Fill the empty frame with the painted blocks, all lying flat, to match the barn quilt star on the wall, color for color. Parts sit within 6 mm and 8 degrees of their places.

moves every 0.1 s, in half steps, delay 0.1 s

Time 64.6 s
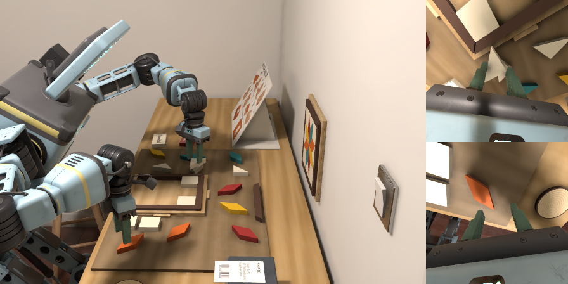C523 R442681516500600500550500413052e393633456 L485680628500600500422500563037e442614691

L495500396500442500500e521484413
L495502398500442498500
L495504398500442498500
L495508406500446500500
L496508432498462500500
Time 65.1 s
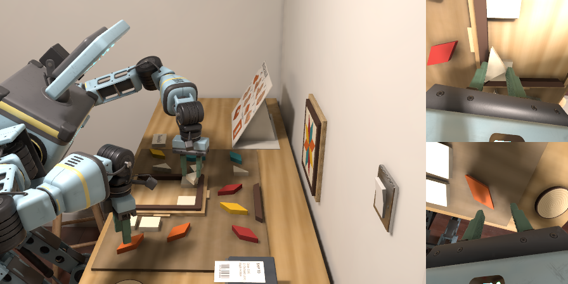C523 R442681516500600500550500413052e393633456 L483681600500600501401500514037e447613667

L497508458498476500500
L499504482500488500500
hold
L500500500
hold
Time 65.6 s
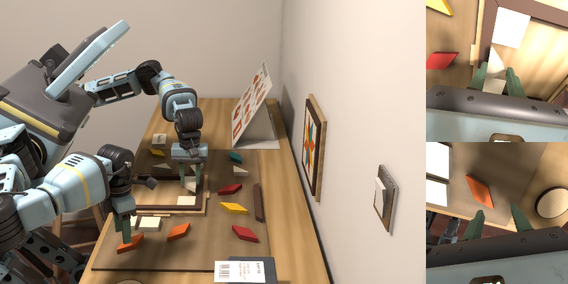C523 R442681516500600500550500413052e393633456 L482682594500600500400500503037e447613662

hold
L500504500
L498508500
L498512498
L500512500
L500512500
L502512500
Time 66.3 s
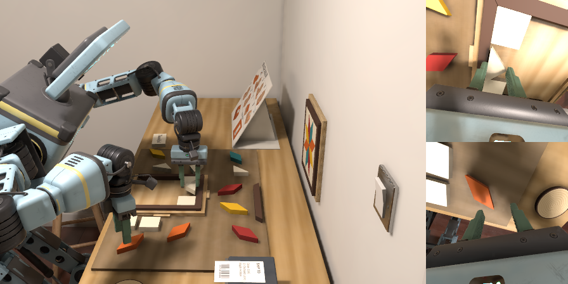C523 R442681516500600500550500413052e393633456 L482685594500600500400500503037e448615662

L502512500
L502510500
L504510500
L502508500
hold
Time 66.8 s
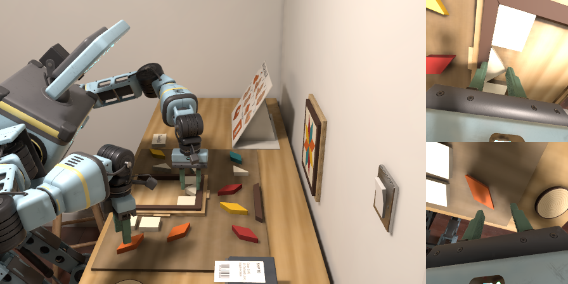C523 R442681516500600500550500413052e393633456 L483688594500600500400500503037e448617661

hold
L500500500500500500510
L500500500500500500508
hold
hold
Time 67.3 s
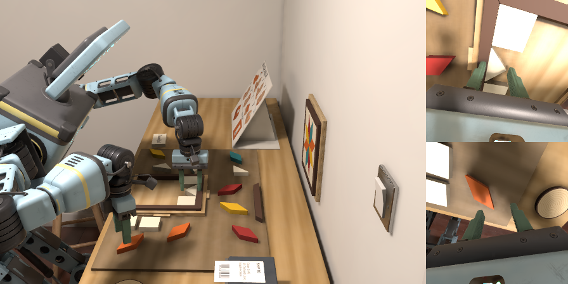C523 R442681516500600500550500413052e393633456 L483688594500600500400500503045e448617661

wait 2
L508484514500500500507
L519468529
L532468557
L545478581500498500500e494490550
L553488594e492496556
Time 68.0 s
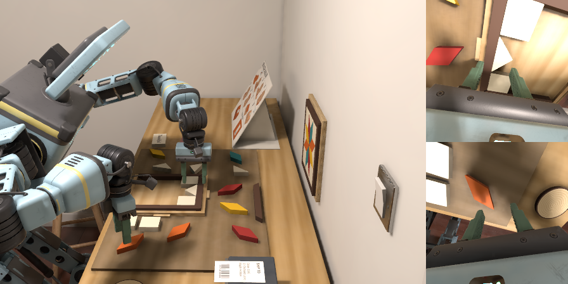C523 R442681516500600500550500413052e393633456 L488682603500600500400500503052e447614669

L555494598500498500500e494504554
L553498598500498500500
L553500598500498500500
L555502596500496500500
L555502596
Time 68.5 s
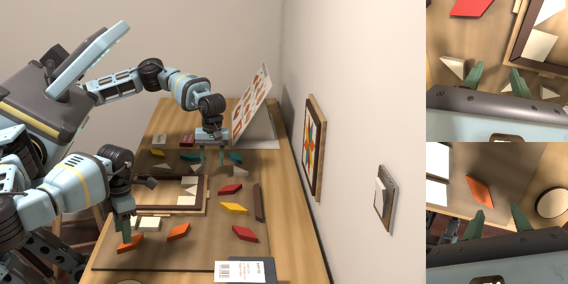C523 R442681516500600500550500413052e393633456 L503681630500600500400500501052e446617682

L555502598
L555504598502498498500
L553508596
L549510591500498500500
L538510567500498500500
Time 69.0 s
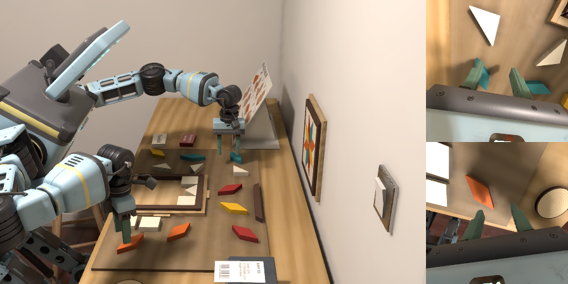C523 R442681516500600500550500413052e393633456 L518682656500600500400500499052e447624685

L523508539
L510504516
hold
hold
hold
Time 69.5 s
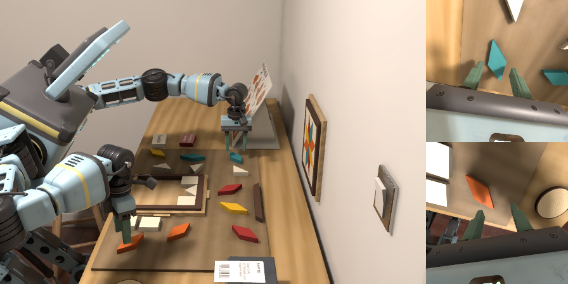C523 R442681516500600500550500413052e393633456 L522684664500600500400500498052e447626683

hold
L500516500
L500530498
L500534498
L500524500
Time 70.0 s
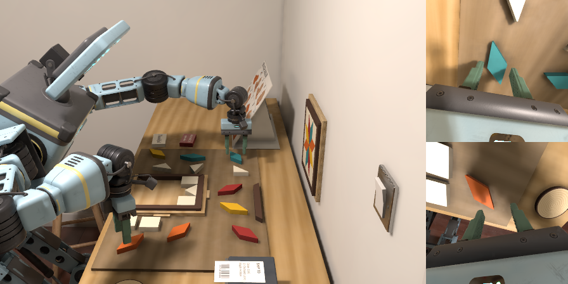C523 R442681516500600500550500413052e393633456 L522688663500600500400500498052e448629684

L498512500
hold
hold
hold
L500500500500500500480
hold
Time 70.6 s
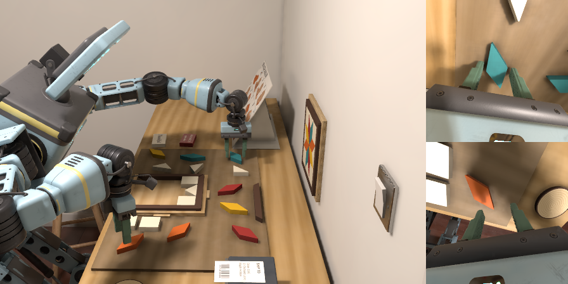C523 R442681516500600500550500413052e393633456 L522690663500600500400500498052e448629684

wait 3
L500500500500500500492
hold
hold
L500482500
L500464498
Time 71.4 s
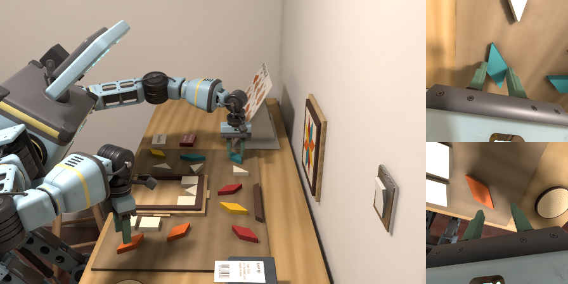C523 R442681516500600500550500413052e393633456 L522689663500600500400500498038e448629684

L494460488500496500500
L483470473500492500500e492470506
L468474449500486500500e488462512
L452480425500480500500e490460510
L443488412500476500500
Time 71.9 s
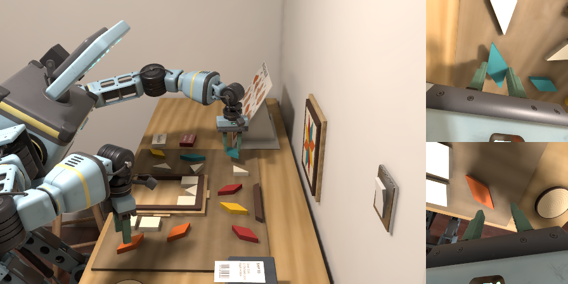C523 R442681516500600500550500413052e393633456 L516680653501600500401501488038e445620686

L441496410500474502500
L443498410500474502500
L443500408498474500500
L443500408498474500500
L443498410500474500500
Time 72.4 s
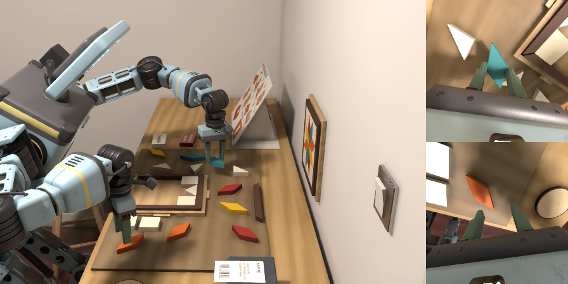C523 R442681516500600500550500413052e393633456 L500680628500600500407500464038e445614682

L443498410500474500500e503476456
L443500408500474500500e501476452
L445500410500474500500e500482450
L443504410498474502500e500486446
L445506414498474502500
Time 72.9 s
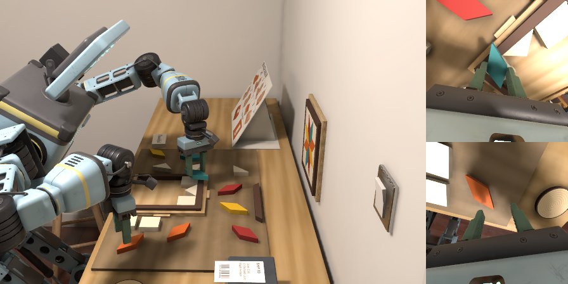C523 R442681516500600500550500413052e393633456 L484680604500600500418500443038e445609668

L449510420500476500500
L462510437500482500500
L477508461500488500500
L490504484
hold
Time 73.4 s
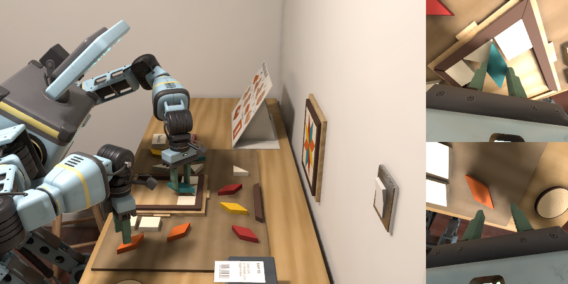C523 R442681516500600500550500413052e393633456 L475683590500600500427500431038e445608658

hold
hold
hold
L500504500
L500510500
L500512500
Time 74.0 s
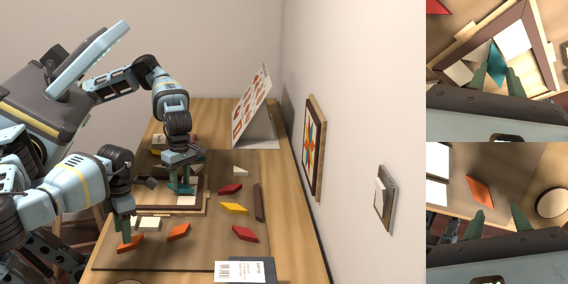C523 R442681516500600500550500413052e393633456 L475684590500600500427500431038e445608658

L500512500
L502510500
L504510498
L506510498
L506510498
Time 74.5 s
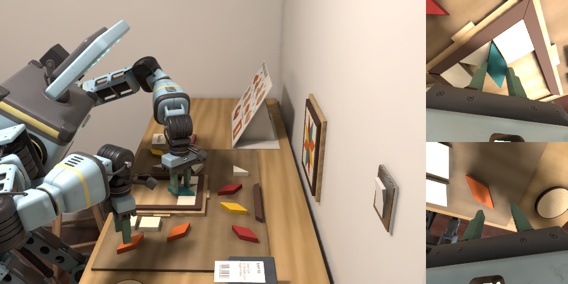C523 R442681516500600500550500413052e393633456 L476686589500600500427500431038e446610657

L504508498
L502506498
hold
hold
hold
L500500502500500500510
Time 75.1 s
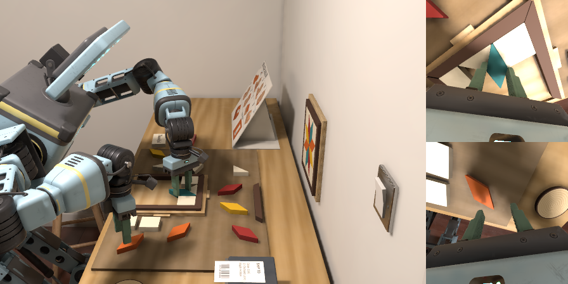C523 R442681516500600500550500413052e393633456 L476688589500600500427500431038e446611657

L500500502500500500508
L500500500
hold
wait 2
L502484512500508500505
L503470526500518500500
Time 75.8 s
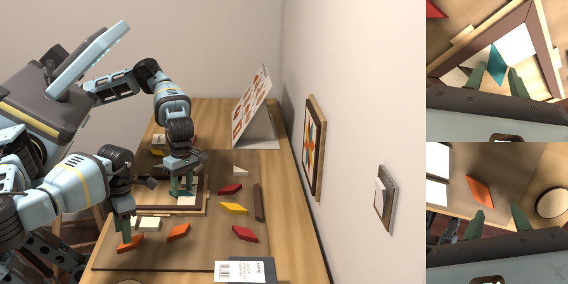C523 R442681516500600500550500413052e393633456 L476688589500600500427500432047e446610658

L508468550500532500500
L510476572500546500500
L513486584498552500500e492494578
L513494588500556500500
L513500586500556500500
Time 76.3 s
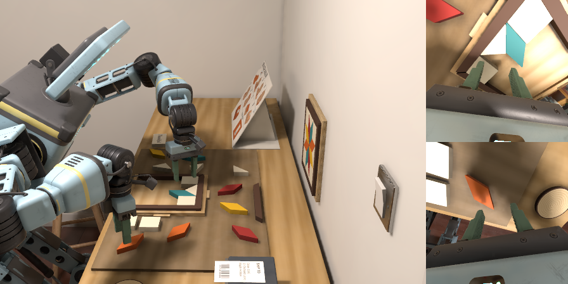C523 R442681516500600500550500413052e393633456 L479681606500600500407500464051e444608676

L511502586500556500500
L511502588500556500500
L513502586500556500500
L513506584500554502500
L510512578500552502500e480512553
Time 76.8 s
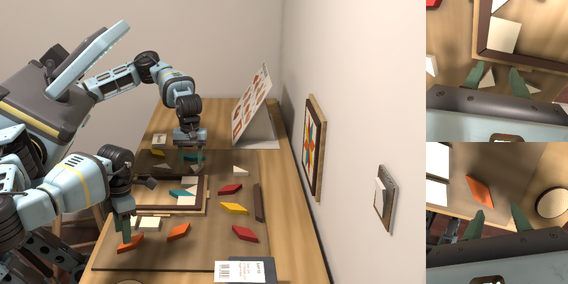C523 R442681516500600500550500413052e393633456 L482681630500600499401501516051e440613696

L508512558502538500500e485510536
L505506536502524500500e489506524
L502504516500512500500
hold
hold
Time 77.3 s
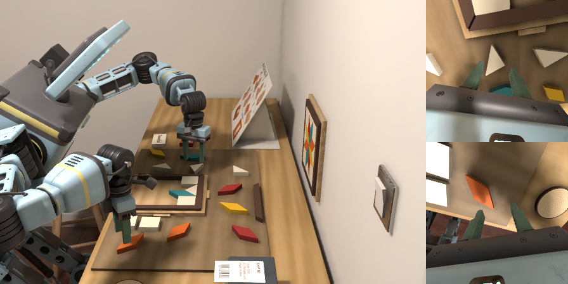C523 R442681516500600500550500413052e393633456 L484684641500600500409500541051e437615702

hold
L500516500
L500532500
L500534500
L500524500
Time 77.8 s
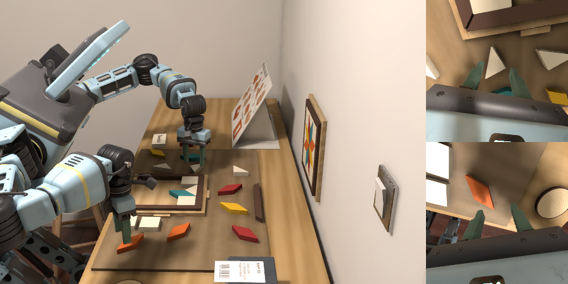C523 R442681516500600500550500413052e393633456 L484689641500600500409500540051e438617701

L500512500
hold
hold
hold
L500500500500500500480
hold
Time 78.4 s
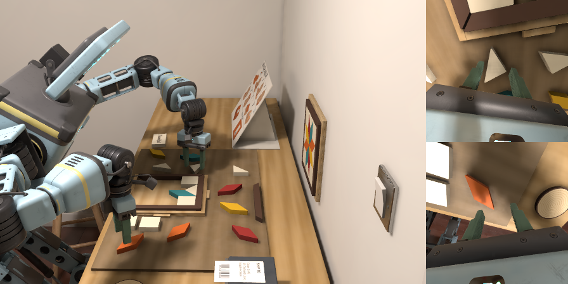C523 R442681516500600500550500413052e393633456 L484690641500600500409500540046e438618701

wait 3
L500500500500500500492
hold
hold
L500482500
L500464500500498500500
L498460496500492500500
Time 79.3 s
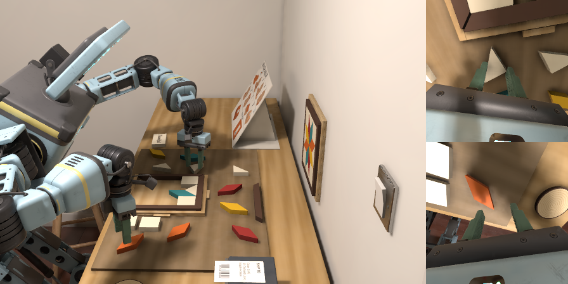C523 R442681516500600500550500413052e393633456 L484688641500600500409500540037e438616702

L494468490500482500500
L487474482500466500500e500476486
L483480477500450500500e498470484
L479488471500442500500e501478482
L479496471500440500500e503484482
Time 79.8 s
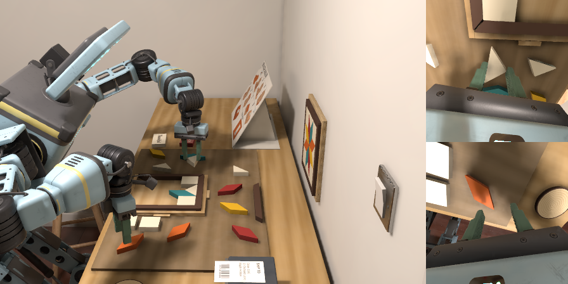C523 R442681516500600500550500413052e393633456 L481680637500600500401500511037e437610699

L479498471500440500500
L479500471500440500500
L479500471500440500500
L479500471500438502500
L479498471500438502500e501478474
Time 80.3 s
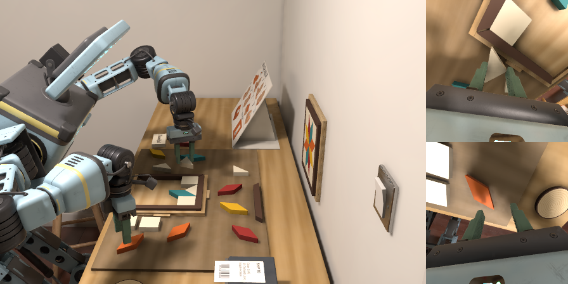C523 R442681516500600500550500413052e393633456 L475680629500600500410500456037e438606694

L477500469500438500500
L477500469500438500500
L479500471500440500500e505498482
L481500471500440500500e507504484
L479504471500438500500e505494476
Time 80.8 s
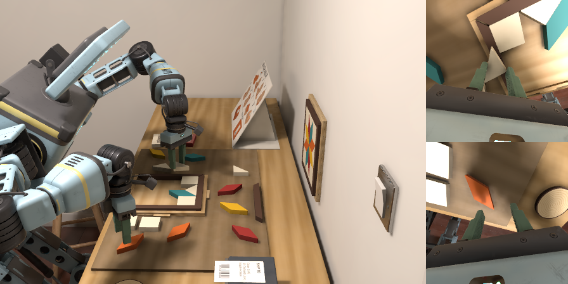C523 R442681516500600500550500413052e393633456 L469680621500600500449500414037e439603688

L479506471500440500500
L479510473500446500500e505496478
L485510480500460500500e510512488
L492508488500474500500e508514494
L496504496500488502500
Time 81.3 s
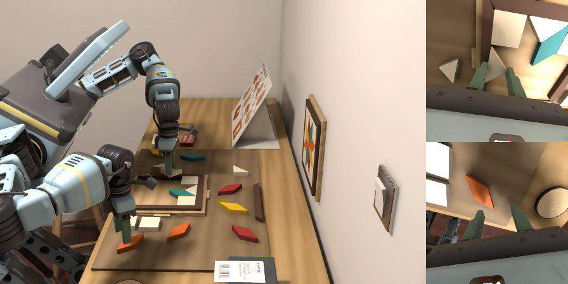C523 R442681516500600500550500413052e393633456 L465682614500600500493500400037e440603683

hold
L500500500500500500500
hold
hold
L502504500
L502508500
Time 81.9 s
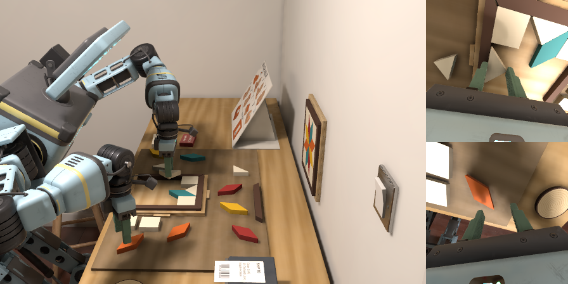C523 R442681516500600500550500413052e393633456 L464683614500600500497500400037e440603683

L500512500
L500512498
L500512500
L500510502
L500510504
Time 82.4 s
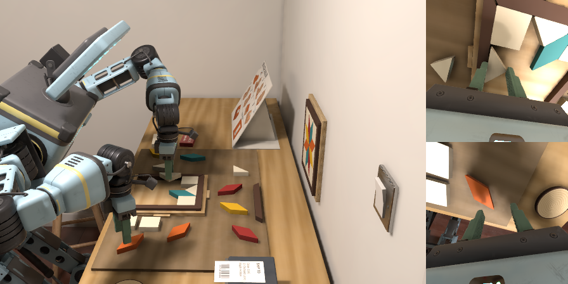C523 R442681516500600500550500413052e393633456 L464686614500600500497500400037e441605683

L500512504
L500510502
hold
hold
L500500500500502500510
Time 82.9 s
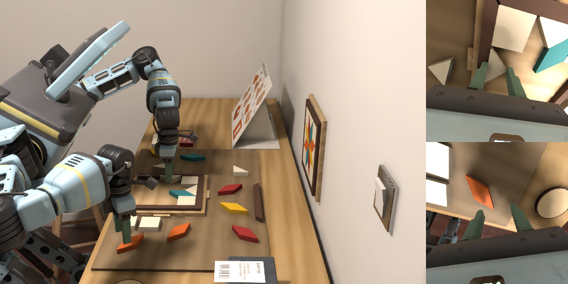C523 R442681516500600500550500413052e393633456 L464688614500600500497500400037e441606683

L500500500500502500508
hold
hold
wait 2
L496484514500506500507
L491470530500516500500
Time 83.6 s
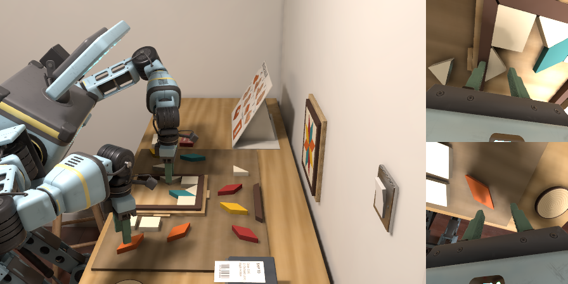C523 R442681516500600500550500413052e393633456 L464688614500600500495500400046e441605684

L482468557500532500500
L475478581500546500500
L473486595500554500500
L471496597500556500500e455530599
L469500599500556500500e447538600
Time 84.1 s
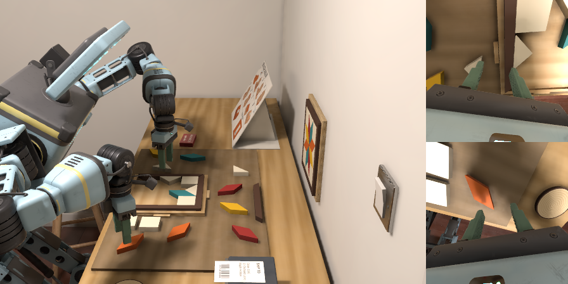C523 R442681516500600500550500413052e393633456 L459681634500600500459500409052e431607707

L469502599500556500500
L471500597500556500500
L471502597500556500500
L471508595500554502500e424552574
L473510589502550502500
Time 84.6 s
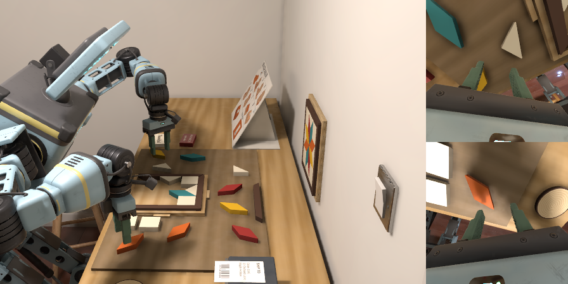C523 R442681516500600500550500413052e393633456 L451682661501600499419500442052e412619730

L480510567502538500500
L487508540500524500500
L494506516500512500500
L500502504
hold
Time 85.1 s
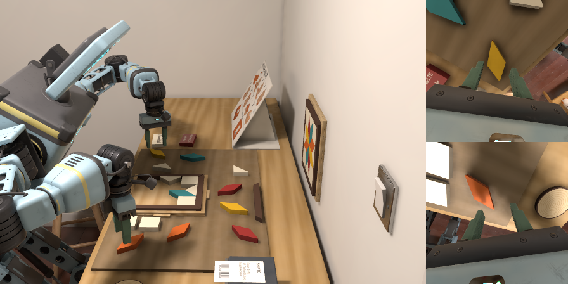C523 R442681516500600500550500413052e393633456 L447684673500600500407500464052e402624737

hold
L500516502
L500530502
L500532502
L502524500500498500500
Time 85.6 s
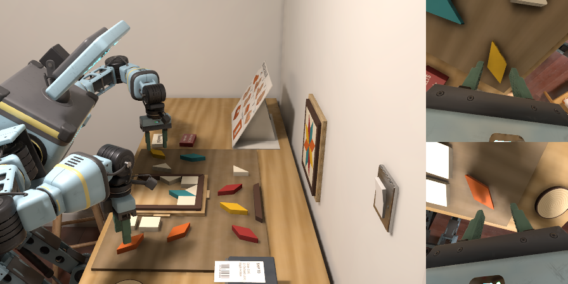C523 R442681516500600500550500413052e393633456 L447688674500600500407500464052e403626737

L500514500
hold
hold
hold
L500500500500500500480
hold
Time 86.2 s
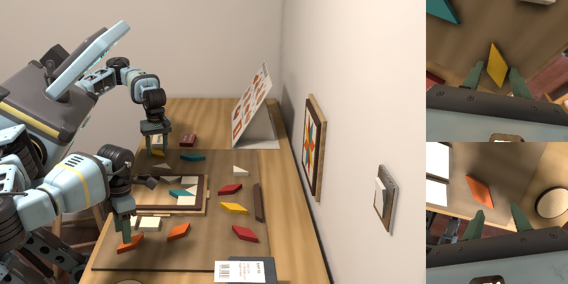C523 R442681516500600500550500413052e393633456 L447690674500600500407500463052e403627737

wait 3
L500500500500500500492
hold
hold
L500480500
L502464498
L504460490500492500500
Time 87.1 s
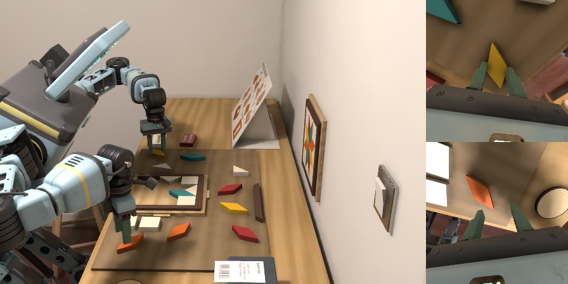C523 R442681516500600500550500413052e393633456 L447688674500600500407500463038e403626737

L507468478500482500500e519472483
L515474460502466500500
L520480441500450500500
L524488429500442500500
L524496427500440500500
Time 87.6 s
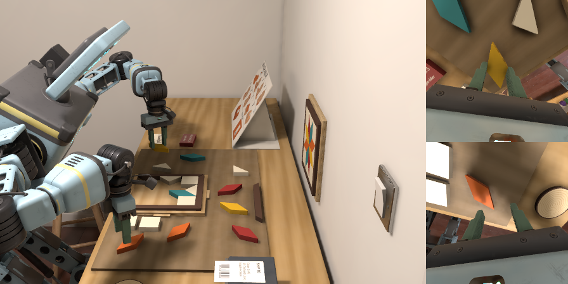C523 R442681516500600500550500413052e393633456 L451680663500600500422500437038e414618729

L524500427500440500500e560472442
L524500427500438500500e556474440
L524500427500438500500e552476438
L524500427500440500500
L524500429500440500500
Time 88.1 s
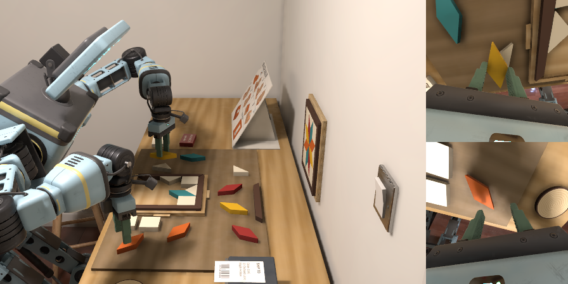C523 R442681516500600500550500413052e393633456 L457680643500600500468500405038e429611712

L524500427500438500500
L524500427500438498500
L526500427500438498500e532482427
L526500427500438500500e528482425
L524502427500438500500
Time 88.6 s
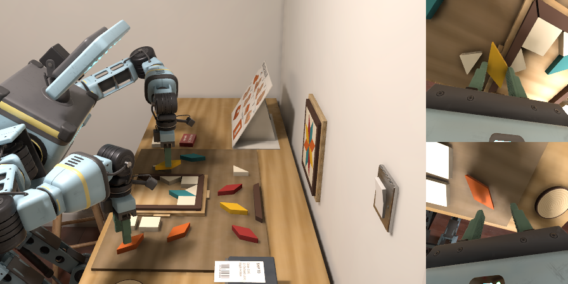C523 R442681516500600500550500413052e393633456 L464680623500600500525500403038e439607692

L522508429500442498500
L522512433500446500500
L516510451500458500500
L509508472500474500500
L504504488500488498500
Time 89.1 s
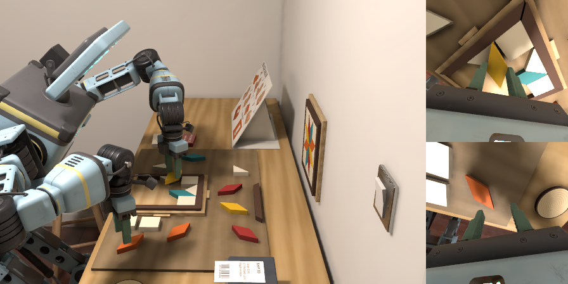C523 R442681516500600500550500413052e393633456 L469682607500600501566501425038e444607677

hold
hold
hold
L500502500
L500506500
L500510500
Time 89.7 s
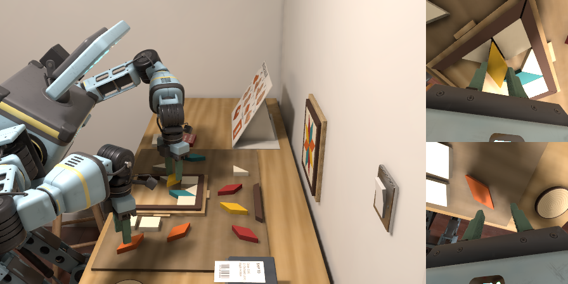C523 R442681516500600500550500413052e393633456 L469683606500600500569500427038e444608676

L500512500
L500512500
L500512502
L502510504
L502510506
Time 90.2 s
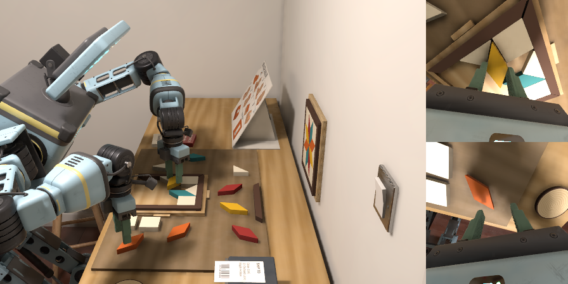C523 R442681516500600500550500413052e393633456 L469686606500600500569500427038e444609676

L502510506
L502508506
hold
hold
L500500500500500500510
